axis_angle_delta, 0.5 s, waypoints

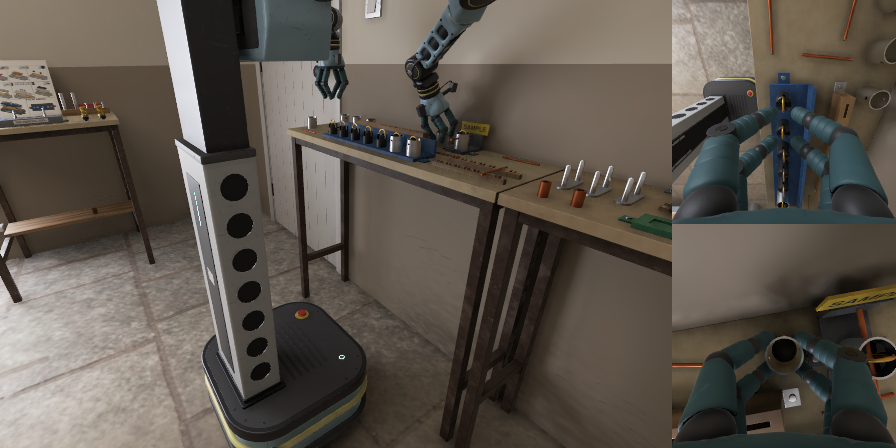R 564 -59 854, 44 -8 -89, -18 -98 0, 20, tips 19 -18 130, 19 18 130, -19 18 130, -19 -17 131. L 387 275 960, 0 -1 -100, 100 -1 0, 13, tips 19 15 131, 19 -15 131, -19 -15 131, -19 16 131. Base. Camera -314 -755 1063, 51 74 -43, 82 -57 -1

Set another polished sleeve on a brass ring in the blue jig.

right position: -3.5 2.4 6.3; rotation: 0.00 -0.01 1.00 28.9; gripper: 0.5; thumb: 0.0 0.4 -0.1; index: 0.0 -0.8 -0.3; middle: 0.0 -0.7 -0.2; ring: 0.0 0.9 -0.3
left gripper: 1.3; thumb: 0.0 0.0 0.0; index: 0.0 0.0 0.1; middle: 0.0 0.0 0.0; ring: 0.0 0.0 0.0
base: 0.0 0.0 0.0
